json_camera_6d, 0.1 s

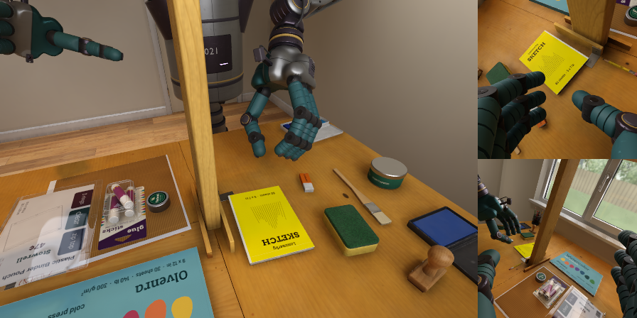R -386 -247 529, 80 39 -46, -55 16 -82, 202, tips 0 -119 232, 37 116 235, 0 116 235, -37 116 235. L 85 -30 583, -12 99 -8, -81 -4 59, 46, tips 0 41 232, 37 -33 235, 0 -33 235, -37 -33 235. Camera 413, -2 -82 -58
{"right": {"position": [-0.386, -0.247, 0.529], "rotation": [0.245, -0.906, -0.345, -0.554, 0.162, -0.817], "gripper": 0.202, "thumb": [0.000, -0.119, 0.232], "index": [0.037, 0.116, 0.235], "middle": [0.000, 0.116, 0.235], "ring": [-0.037, 0.116, 0.235]}, "left": {"position": [0.085, -0.030, 0.583], "rotation": [-0.579, -0.135, -0.804, -0.807, -0.044, 0.589], "gripper": 0.046, "thumb": [0.000, 0.041, 0.232], "index": [0.037, -0.033, 0.235], "middle": [0.000, -0.033, 0.235], "ring": [-0.037, -0.033, 0.235]}}

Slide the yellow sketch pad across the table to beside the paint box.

{"right": {"position": [-0.386, -0.247, 0.529], "rotation": [0.244, -0.907, -0.343, -0.553, 0.160, -0.818], "gripper": 0.202, "thumb": [0.000, -0.119, 0.232], "index": [0.037, 0.116, 0.235], "middle": [0.000, 0.116, 0.235], "ring": [-0.037, 0.116, 0.235]}, "left": {"position": [0.075, 0.007, 0.569], "rotation": [-0.538, -0.133, -0.832, -0.842, 0.033, 0.539], "gripper": 0.039, "thumb": [0.000, 0.034, 0.230], "index": [0.037, -0.031, 0.234], "middle": [0.000, -0.031, 0.234], "ring": [-0.037, -0.031, 0.234]}}
